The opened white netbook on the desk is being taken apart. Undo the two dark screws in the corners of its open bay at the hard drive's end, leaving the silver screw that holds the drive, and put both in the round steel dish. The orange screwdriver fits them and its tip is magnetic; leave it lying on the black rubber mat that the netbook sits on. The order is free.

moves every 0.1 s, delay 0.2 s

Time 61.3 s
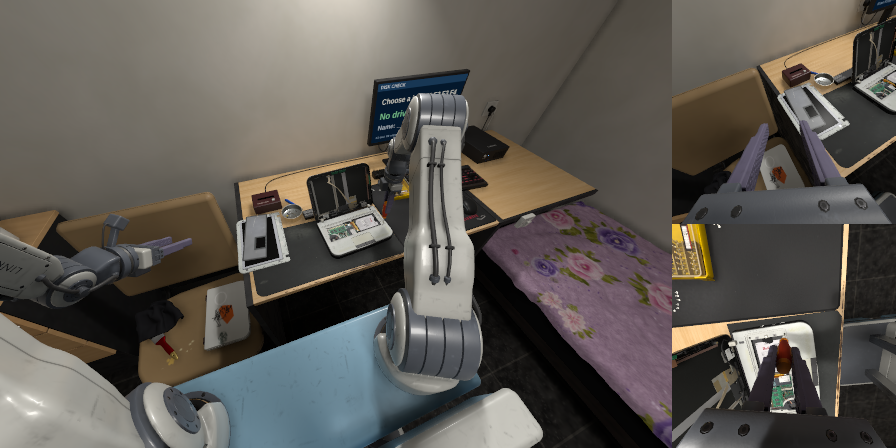C549 R549654402500600500495500400019e542545344 L396621340507561579600500491045e415515270

R501500500499576500500
R501500500500576499500
R500500500500576499500
R500500500500576500500
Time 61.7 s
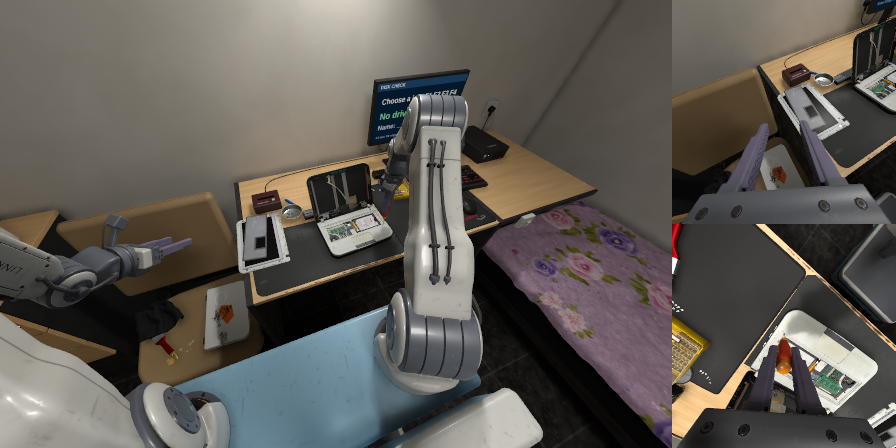C549 R550654402500600500424500435019e543546345 L396621340507561579600500491045e415515270

R500500500500577500500
R501500500500577500500
R501500500500577500500
R501500500500576500500
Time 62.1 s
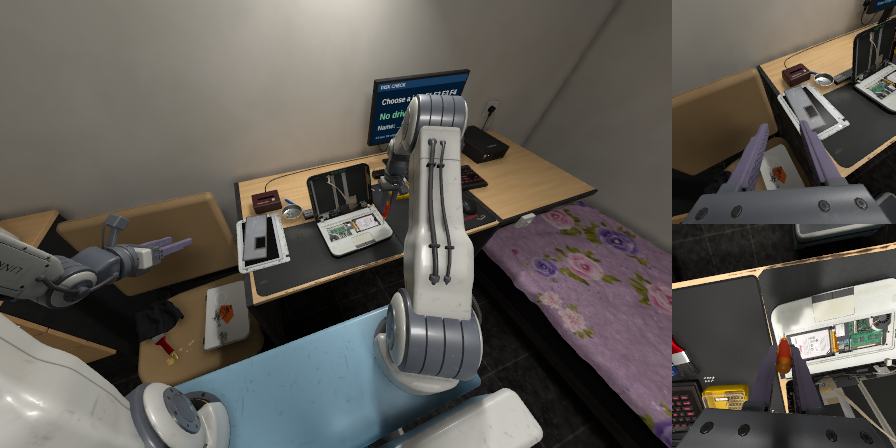C549 R550654402500600500400500500019e543545345 L396621340507561579600500491045e415515270

R500500499500576500500
R500500499500576500500
R500500499500576500500
R500500499500576500500
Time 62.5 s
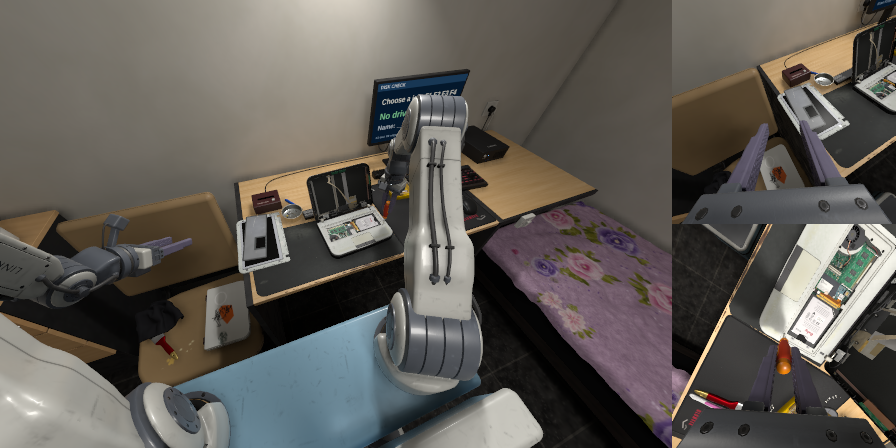C549 R550654402500600500432500573019e543546345 L396621340507561579600500491045e415515270

R500501500500576500500
R499502499500573500500
R499504499500554500500
R499506498
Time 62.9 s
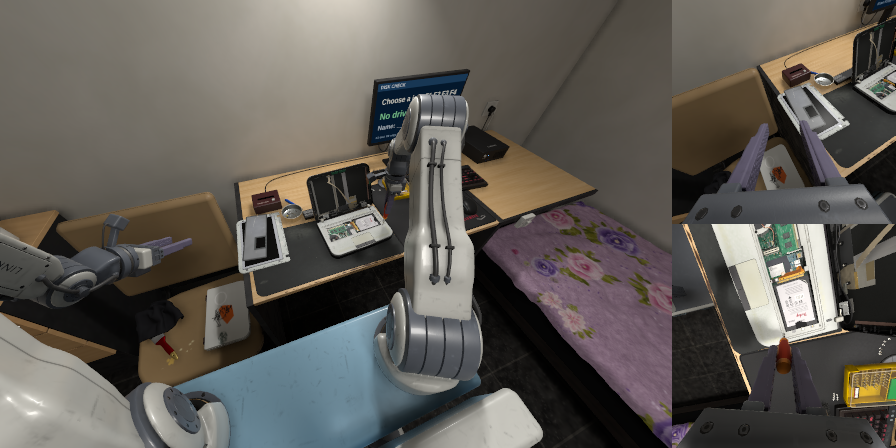C549 R550654402500600500506500600019e543545345 L396621340507561579600500491045e415515270

hold
hold
hold
hold
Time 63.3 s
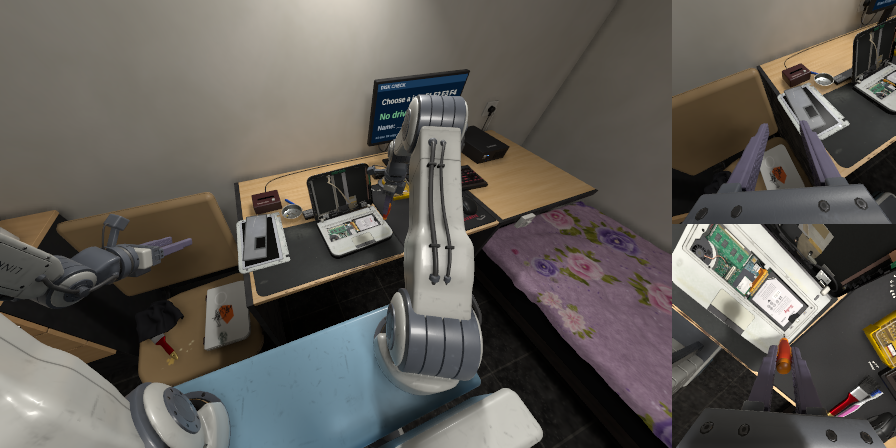C549 R550655402500600500550500586019e543546345 L396621340507561579600500491045e415515270

hold
R500500500
R500497500
hold
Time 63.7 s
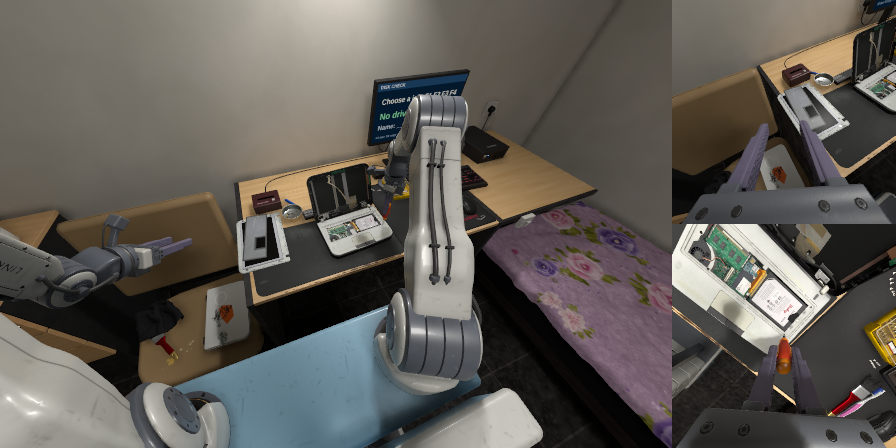C549 R550655402500600500552500586019e543546345 L396621340507561579600500491045e415515270

R500499500500500500500
R500503500
R500506499
hold
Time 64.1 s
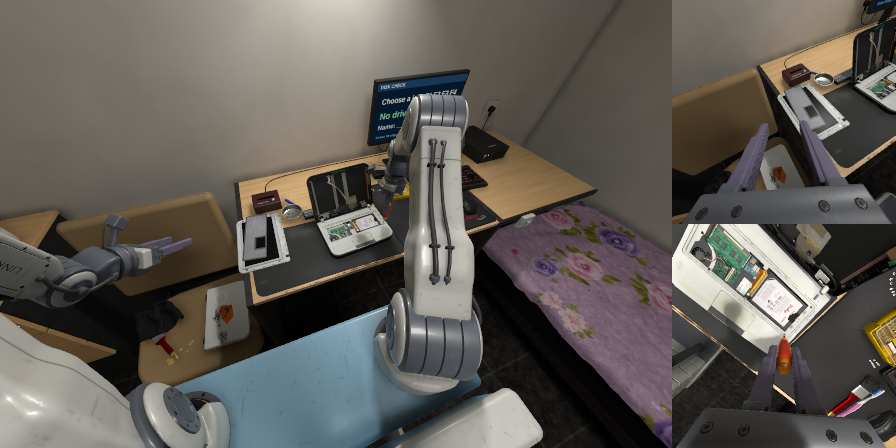C549 R550655402500600500551500586019e543545344 L396621340507561579600500491045e415515270

hold
hold
hold
hold
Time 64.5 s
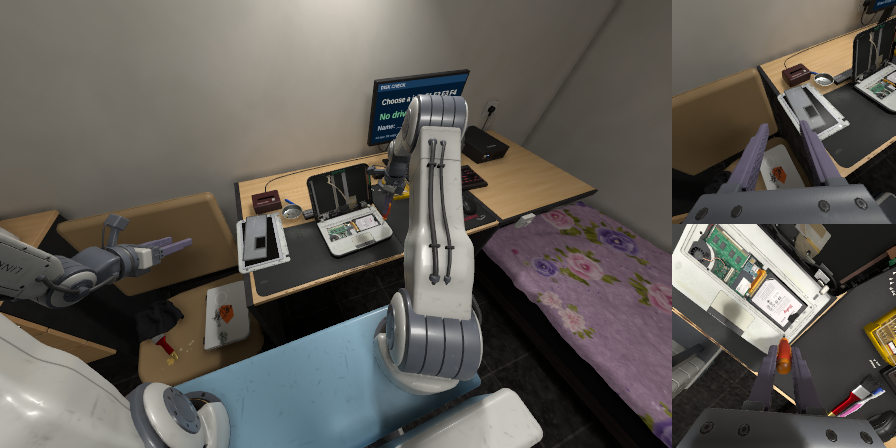C549 R550655402500600501552500586019e543546345 L396621340507561579600500491045e415515270

R501500499
R501497500
hold
R500499500
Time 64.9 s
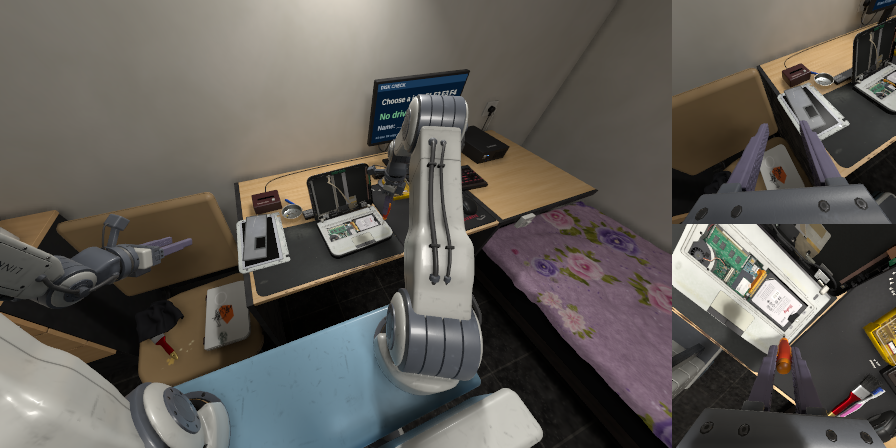C549 R550655402500600501552500586019e543545345 L396621340507561579600500491045e415515270

R500502500
R500506499
hold
hold
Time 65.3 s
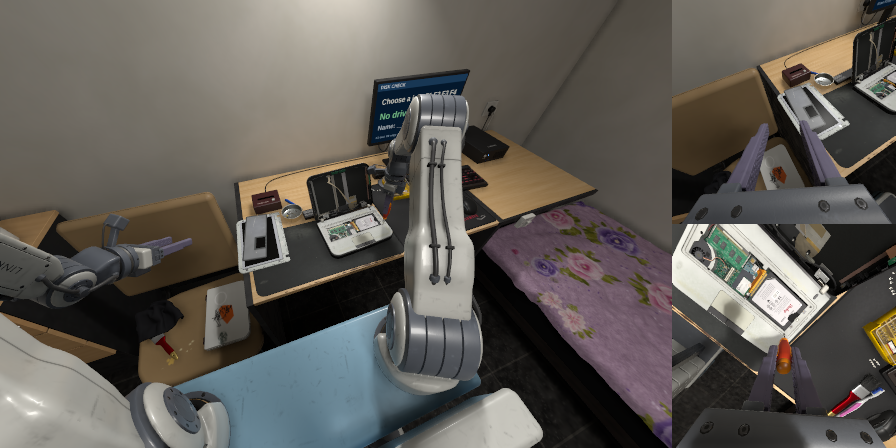C549 R550655402500600500552500586019e543546345 L396621340507561579600500491045e415515270

hold
hold
hold
R500504499500477500500
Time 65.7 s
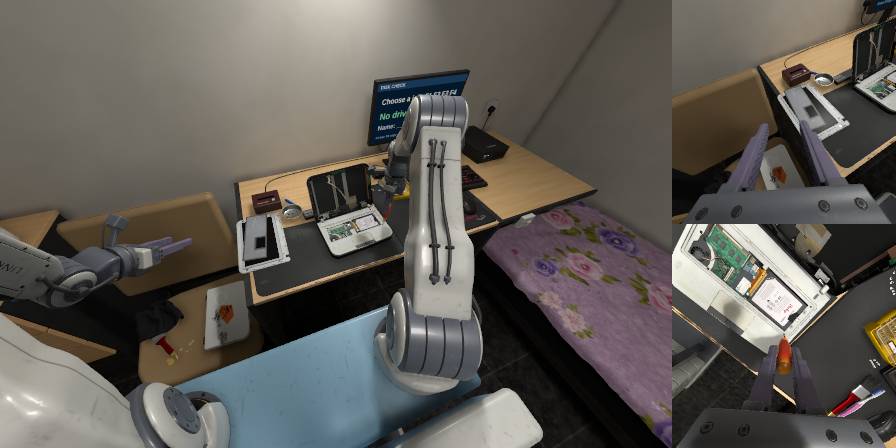C549 R550655402500600500552500586019e543546345 L396621340507561579600500491045e415515270

R500504499500455499500
R500504499500435499500
R500504499499427500500
R500504500499424500500
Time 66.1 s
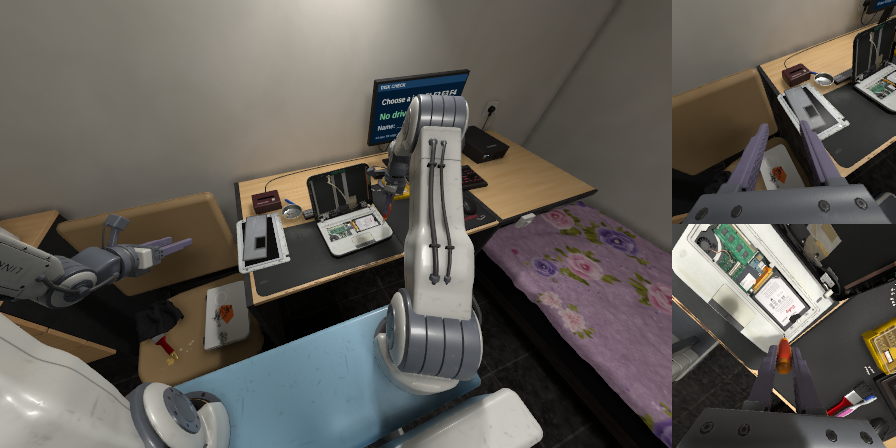C549 R550655402500600501528499596019e543545345 L396621340507561579600500491045e415515270

R500504500499424500500
R500504499499424500500
R499504499500423500500
R499504499500423500500
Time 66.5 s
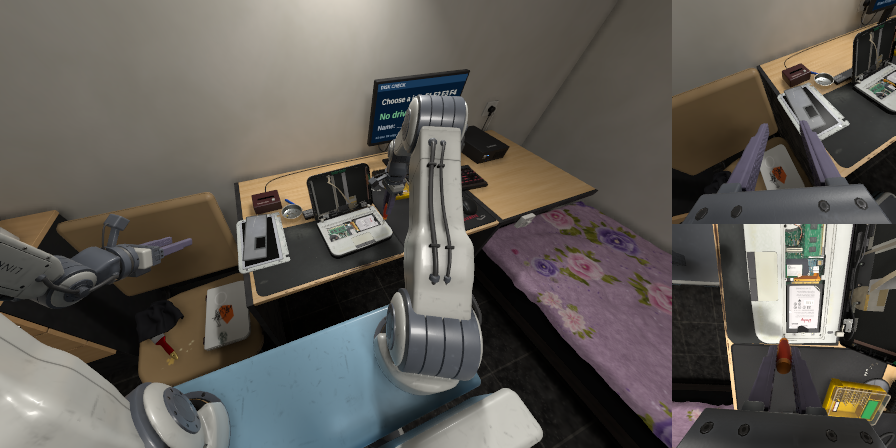C549 R550655402500600500461500592019e543546345 L396621340507561579600500491045e415515270

R499504499500423500500
R499504499499423500500
R499504499499423500500
R499504499499423500500
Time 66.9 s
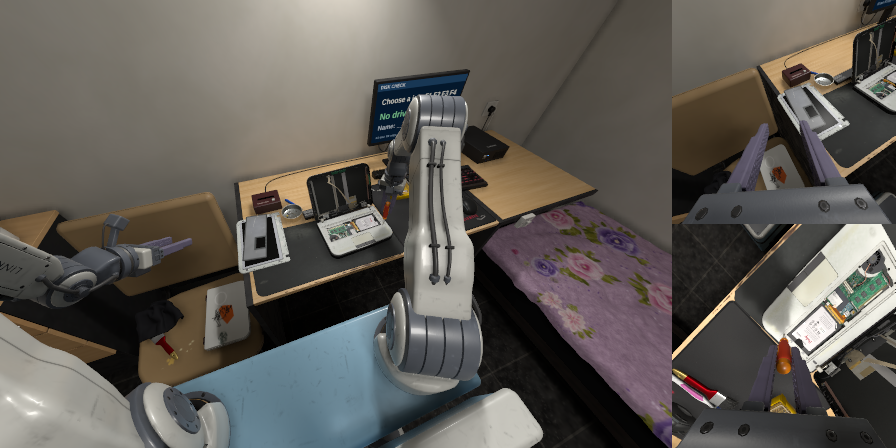C549 R550655402500600501406500535019e543546345 L396621340507561579600500491045e415515270

R499504499499423500500
R499504498500423500500
R500504498500423500500
R500504498500423500500
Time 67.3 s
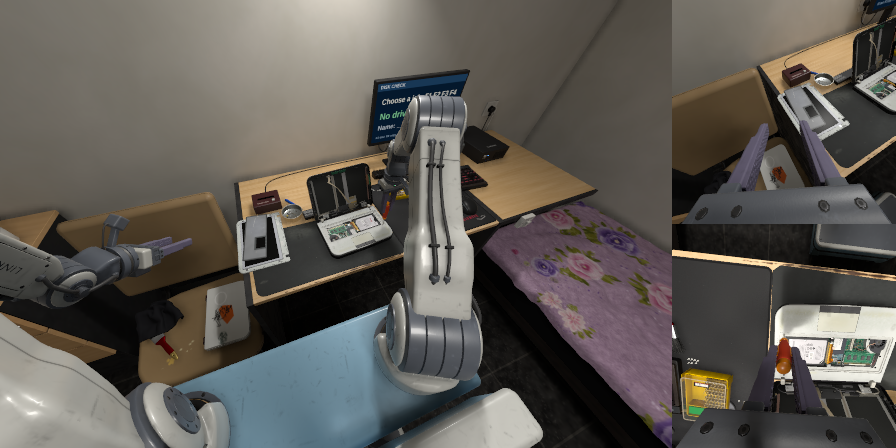C549 R549655402500600500410500456019e543546345 L396621340507561579600500491045e415515270

R500504498499423500500
R500504498499423500500
R500504498499423500500
R500504498500423500500
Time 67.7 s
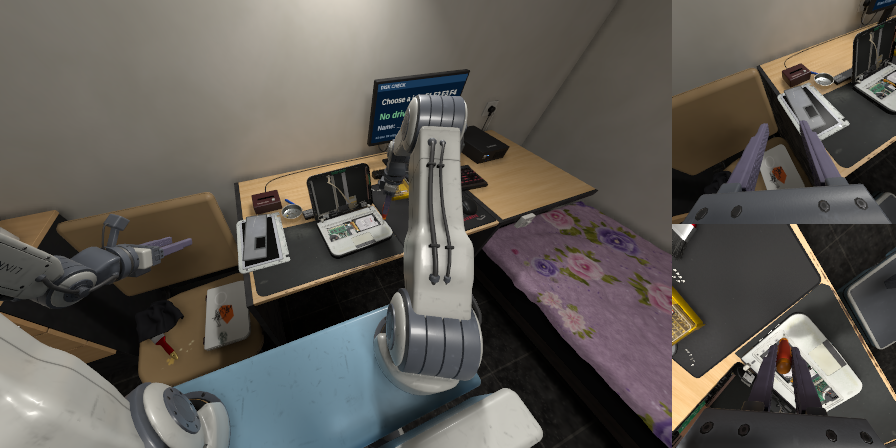C549 R549655402500600501471501404019e543546345 L396621340507561579600500491045e415515270

R500504498500423500500
R500504498500423500500
R500503499500427500500
R501499499500446500500
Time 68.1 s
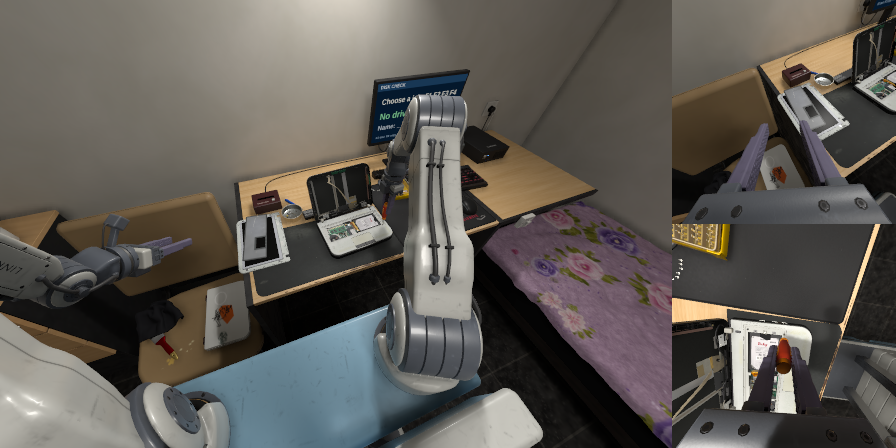C549 R549655402500600500550500413019e543546345 L396621340507561579600500491045e415515270

R501495500500472500500
R501494501500508500500
R500494502500539500500
R500497501500561500500
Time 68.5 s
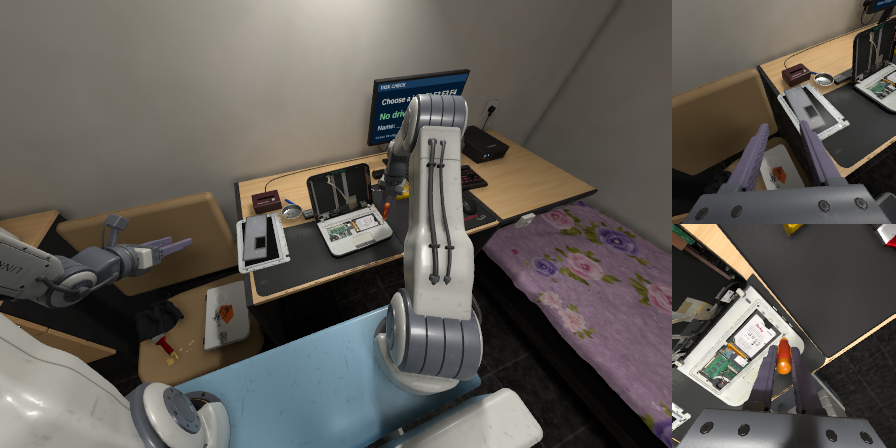C549 R549655402500600500591500459019e543545345 L396621340507561579600500491045e415515270

R500499501500571500500
R500500501500575500500
R500501501500576500500
R500501500500576500500
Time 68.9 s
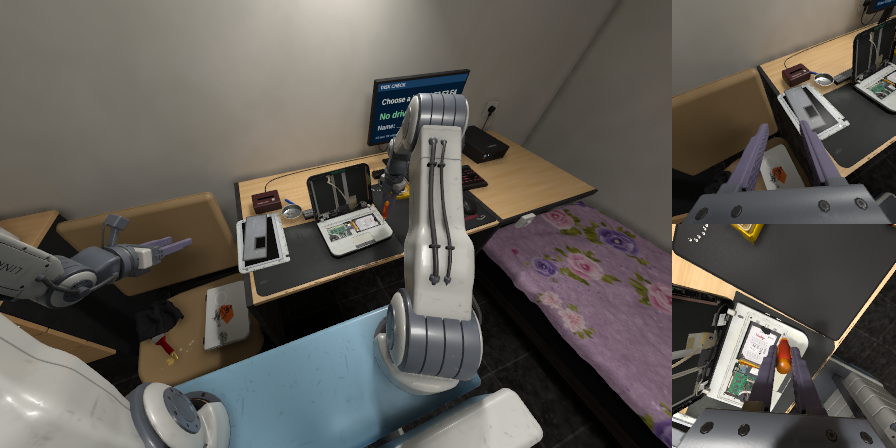C549 R549654402500600500553500415019e543545344 L396621340507561579600500491045e415515270

R500501500500576500500
R500501500500576500500
R500500500500576500500
R501500500500576500500
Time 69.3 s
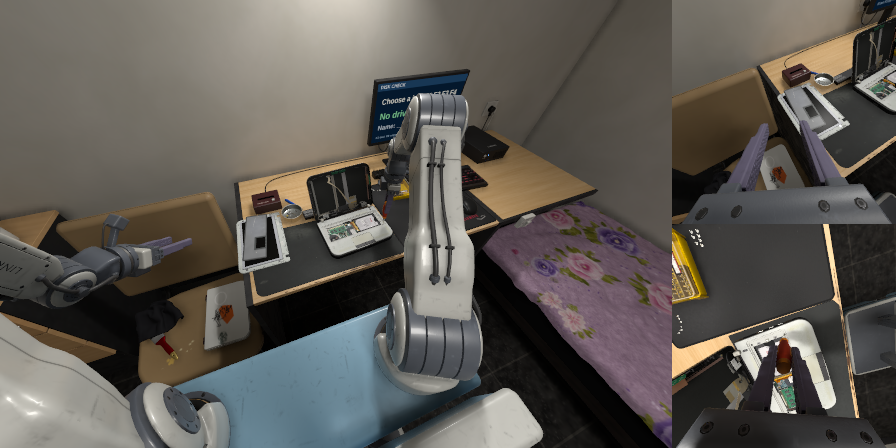C549 R549654402500600500485500401019e543545344 L396621340507561579600500491045e415515270

R501500500500576500500
R501500500500576500500
R501500500500576500500
R500500500500576500500
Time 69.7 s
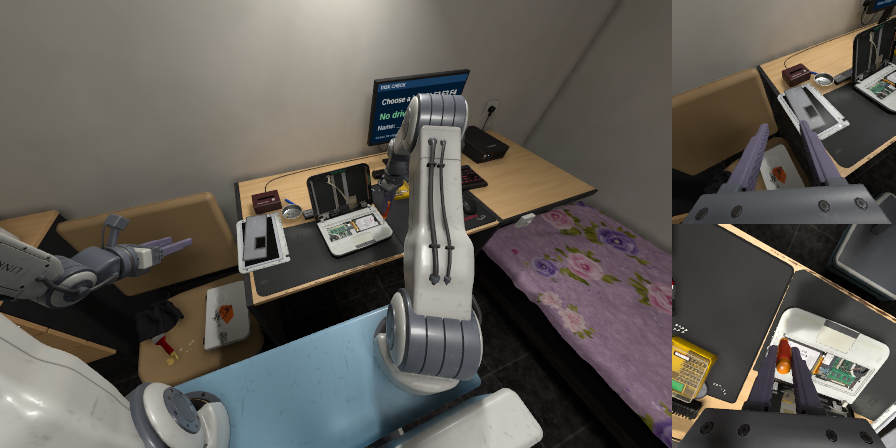C549 R550654402500600501412500452019e543545344 L396621340507561579600500491045e415515270

R500500500500577500500
R500500500500577500500
R500500499500577500500
R500500499500576500500
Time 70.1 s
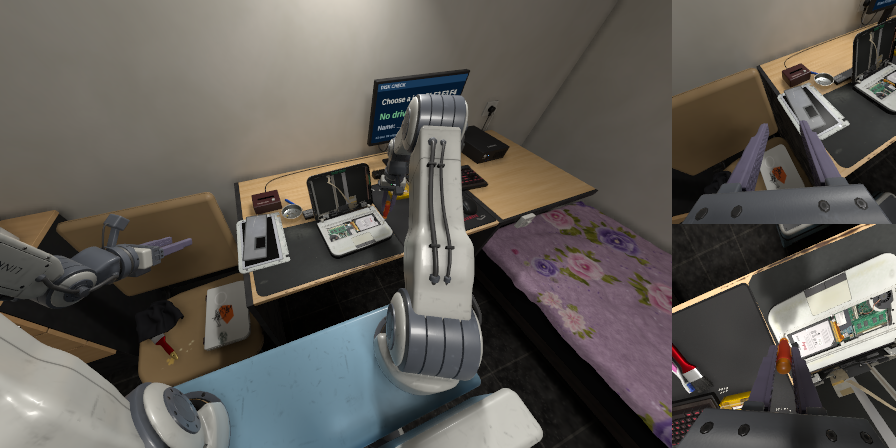C549 R550654402500600500402500521019e543545345 L396621340507561579600500491045e415515270

R500500499500576500500
R500500499500576500500
R500500500500576500500
R500501500500576500500
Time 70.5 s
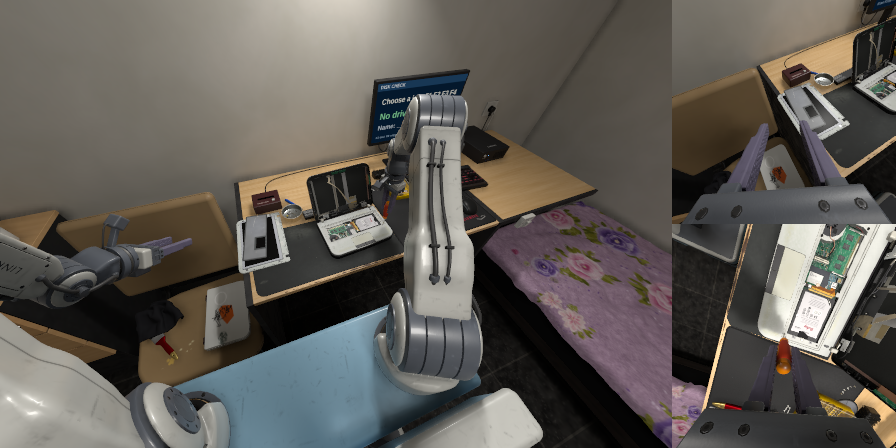C549 R550654402500600500448500586019e543545345 L396621340507561579600500491045e415515270

R500502500500573500500
R500504499500554500500
R500506498
hold
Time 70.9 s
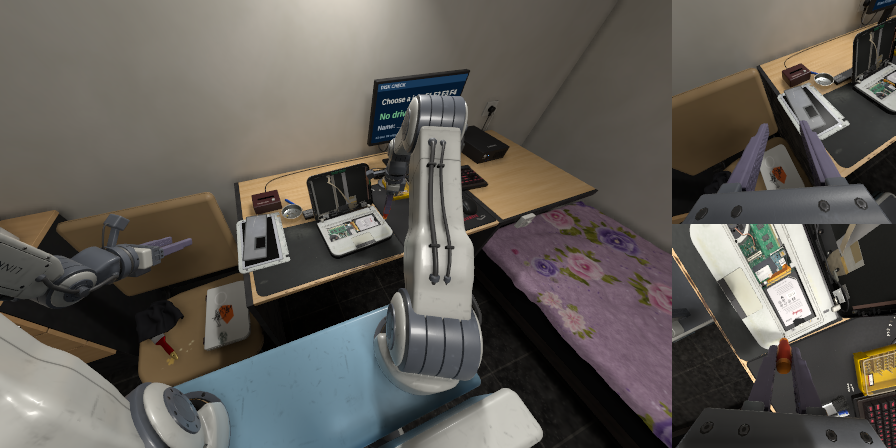C549 R550654402500600500526500597019e543546345 L396621340507561579600500491045e415515270

R500504498
R500504498500501500500
hold
hold
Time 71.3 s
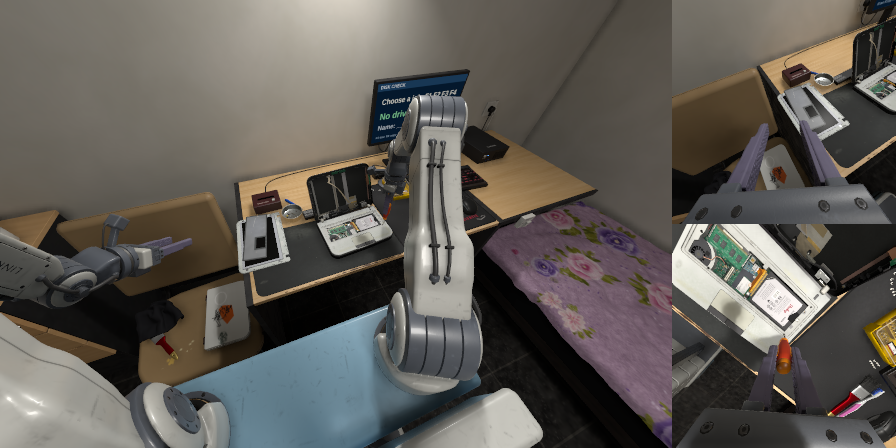C549 R550655402500600500551500586019e543546345 L396621340507561579600500491045e415515270

hold
hold
hold
hold
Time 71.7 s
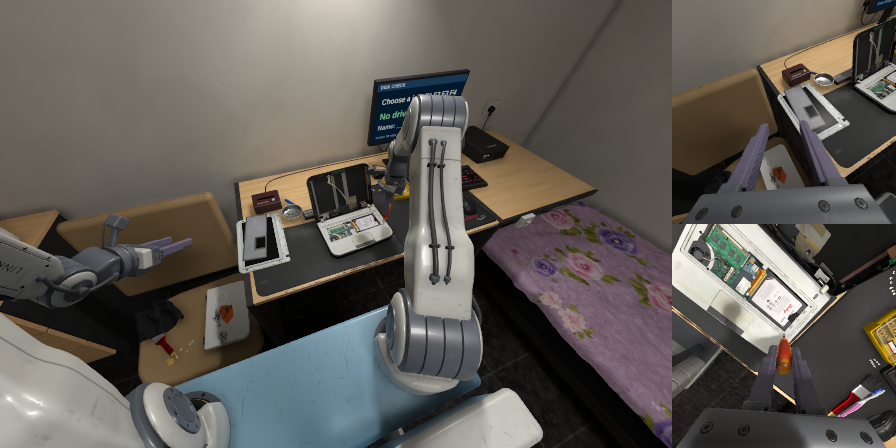C549 R550655402500600500552500586019e543546345 L396621340507561579600500491045e415515270

R500500500
R500497500499502500500
R500497500499515500500
R500497500500530500500
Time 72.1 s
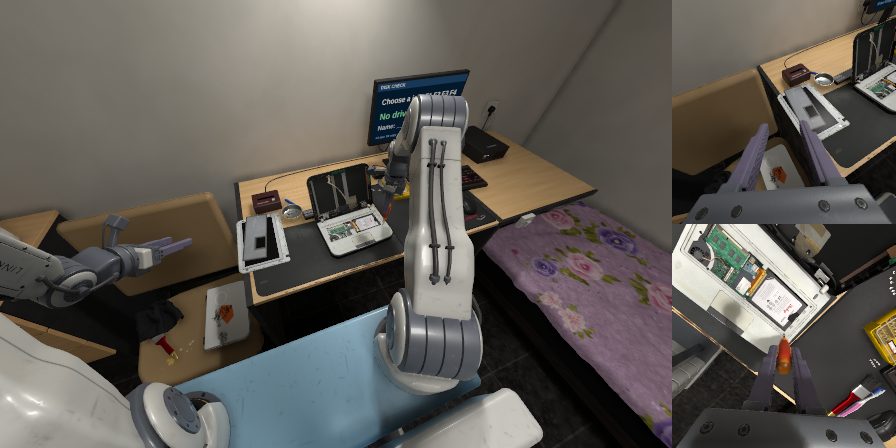C549 R550655402500600500552500586019e543546345 L396621340507561579600500491045e415515270

R499498501500543499500
R499499501500546499500
R499501500500535500500
R500502500500521500500
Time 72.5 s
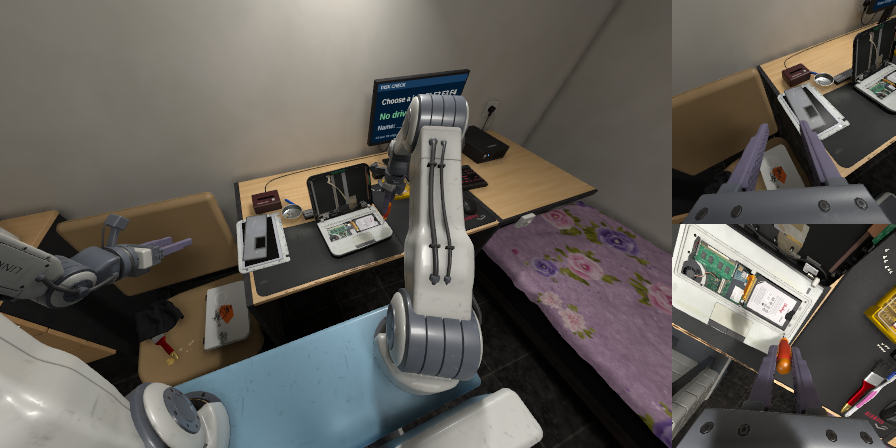C549 R550654402500600500571500571019e543545344 L396621340507561579600500491045e415515270

R500504499
R500506498
hold
R500505498
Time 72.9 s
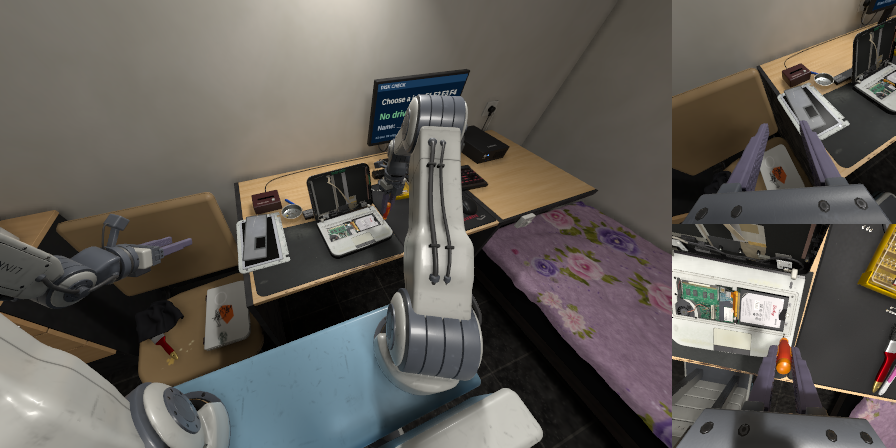C549 R550655402500600500589500546019e543546345 L396621340507561579600500491045e415515270

hold
hold
hold
hold
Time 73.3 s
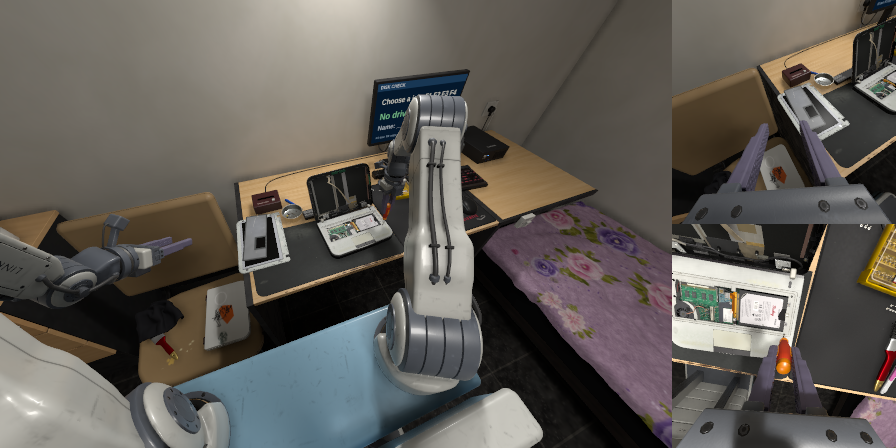C549 R550655402500600500589500545019e543546345 L396621340507561579600500491045e415515270

R500505499500478500500
R500504499500456500500
R500504499500438500500
R500504499500430500500
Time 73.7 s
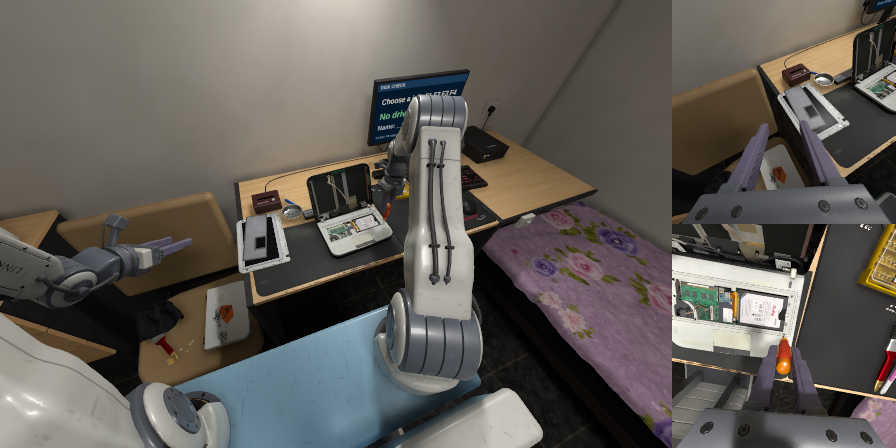C549 R550655402500600500588500548019e543546345 L396621340507561579600500491045e415515270

R500504499499428500500
R500504499499427500500
R500504499499426500500
R500504499499426500500
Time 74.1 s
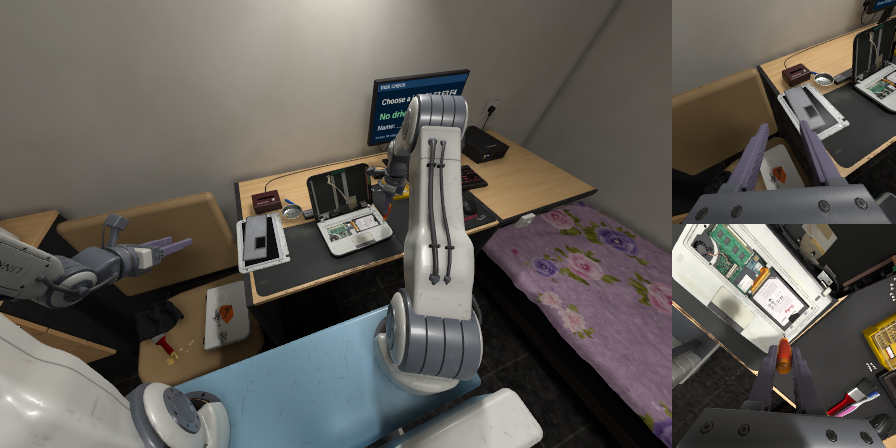C549 R550655402500600501538499592019e543545345 L396621340507561579600500491045e415515270

R500504499499426500500
R500504499499426500500
R500504499499426500500
R500504499499426500500
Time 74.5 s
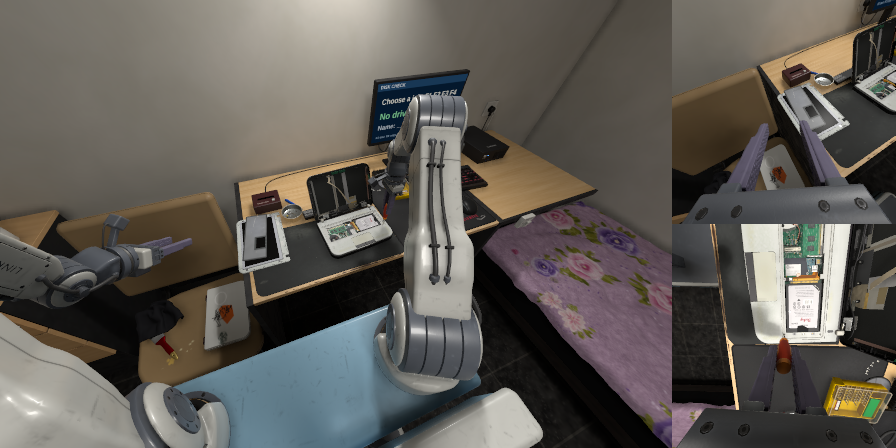C549 R550655402500600501463500593019e543546345 L396621340507561579600500491045e415515270

R500504499499426500500
R500504499499426500500
R500504499499426500500
R500504499499426500500
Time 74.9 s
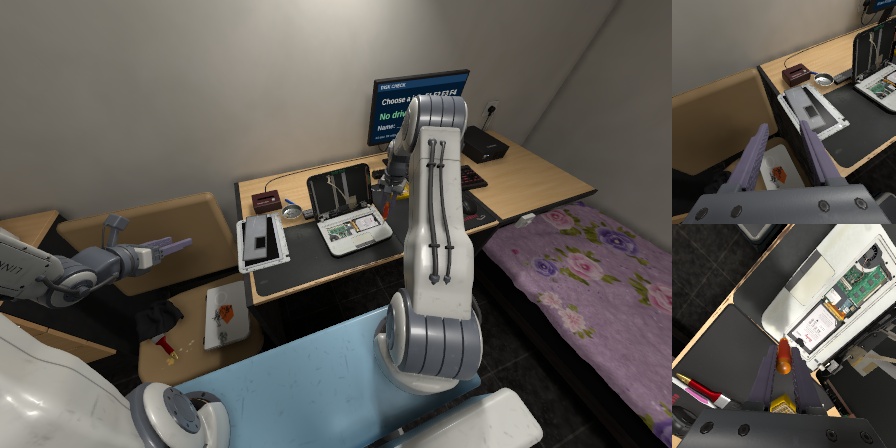C549 R550655402500600501408500540019e543546345 L396621340507561579600500491045e415515270

R500504498500426500500
R500504498500426500500
R500504498500426500500
R500504498500426499500
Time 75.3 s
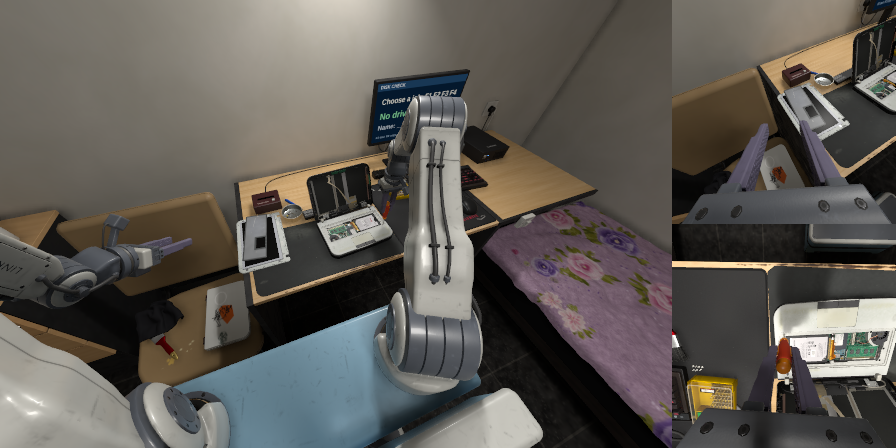C549 R550655402500600500407500464019e543546345 L396621340507561579600500491045e415515270

R500504498500426499500
R500504498500426499500
R500504498500426499500
R500504499499426499500
